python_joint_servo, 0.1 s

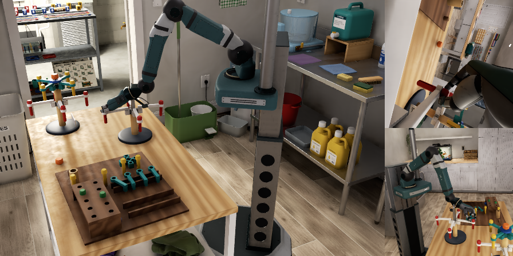R joints -14 51 113 -47 -71, 667 123 170, 75 -40 -53, 45 89 -4, 9, tips 15 30 124, 15 63 126, 7 45 62. Torso joints 778. Base. Camera -40 1785 978, 15 -88 -46, -98 -17 0
arm.servo_j([-0.243, 0.884, 1.976, -0.829, -1.247])
arm.gripper.move(0.009)
arm.move_thumb(0.015, 0.030, 0.124)
arm.move_index(0.015, 0.063, 0.126)
arm.move_middle(0.007, 0.045, 0.062)
torso.move(0.778)
base.move(0.000, 0.000, 0.000)

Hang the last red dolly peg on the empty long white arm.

arm.servo_j([-0.243, 0.888, 1.977, -0.834, -1.247])
arm.gripper.move(0.000)
arm.move_thumb(0.015, 0.040, 0.122)
arm.move_index(0.017, 0.053, 0.123)
